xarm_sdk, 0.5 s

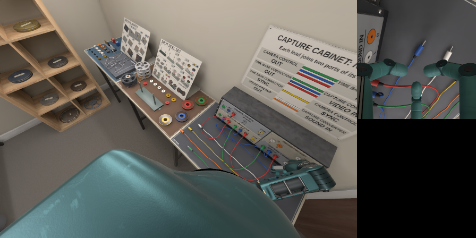R 512 -249 927, 0 0 -100, -98 20 0, 29, tips 0 -25 136, 19 11 137, -19 11 137. Base. Camera 81 48 1614, 40 37 -84, 68 -73 0
arm.set_servo_cartesian([512.0, -248.6, 926.7, 179.7, 0.0, -101.3])
arm.set_gripper_position(170)
arm.move_thumb(0.0, -24.9, 136.4)
arm.move_index(19.2, 11.1, 136.9)
arm.move_middle(-19.1, 11.0, 136.7)
base.move(0.0, 0.0, 0.0)

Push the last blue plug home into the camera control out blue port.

arm.set_servo_cartesian([511.8, -249.4, 914.9, 180.1, -0.3, -100.3])
arm.set_gripper_position(131)
arm.move_thumb(0.0, -21.7, 135.0)
arm.move_index(15.5, 9.1, 134.7)
arm.move_middle(-15.5, 9.1, 134.7)
